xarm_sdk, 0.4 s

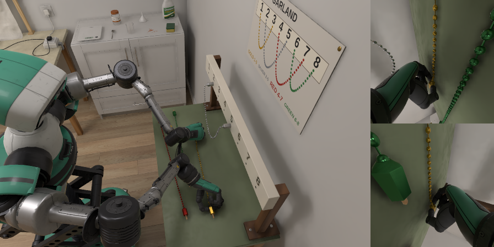R 611 -229 5, -3 -79 -61, 99 6 -12, 4, tips 18 33 106, 19 59 107, 6 43 72, -10 40 63, -21 39 57. L 620 167 4, 2 79 -61, -99 11 12, 4, tips 18 -32 106, 18 -59 107, 6 -44 71, -10 -40 63, -21 -39 57. Base. Camera 473 -562 869, 10 67 -73, 99 -17 -2
right.set_servo_cartesian([611.3, -229.3, 4.6, -168.6, 51.5, 102.7])
right.set_gripper_position(34)
right.move_thumb(18.2, 32.6, 106.1)
right.move_index(19.2, 59.4, 106.8)
right.move_middle(6.4, 43.4, 71.6)
right.move_ring(-10.0, 39.9, 63.3)
right.move_little(-21.4, 39.5, 56.6)
left.set_servo_cartesian([619.9, 167.1, 3.9, 168.9, 51.7, -105.1])
left.set_gripper_position(36)
left.move_thumb(18.0, -32.3, 106.2)
left.move_index(18.3, -59.2, 107.0)
left.move_middle(6.3, -43.7, 71.5)
left.move_ring(-9.6, -39.8, 63.3)
left.move_little(-21.0, -39.1, 57.0)
base.move(0.0, 0.0, 0.0)

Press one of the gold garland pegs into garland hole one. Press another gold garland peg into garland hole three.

right.set_servo_cartesian([611.9, -225.9, 16.2, -168.4, 51.4, 106.1])
right.set_gripper_position(0)
right.move_thumb(18.4, 42.2, 100.5)
right.move_index(19.9, 49.2, 102.0)
right.move_middle(6.4, 43.5, 66.6)
right.move_ring(-10.0, 40.4, 58.6)
right.move_little(-20.6, 40.5, 53.5)
left.set_servo_cartesian([619.8, 164.7, 16.0, 168.8, 51.7, -108.3])
left.set_gripper_position(0)
left.move_thumb(19.3, -48.3, 97.4)
left.move_index(21.5, -43.5, 98.8)
left.move_middle(6.3, -43.7, 66.5)
left.move_ring(-9.5, -39.7, 58.5)
left.move_little(-20.3, -39.1, 54.0)
base.move(-0.1, 0.0, 0.0)
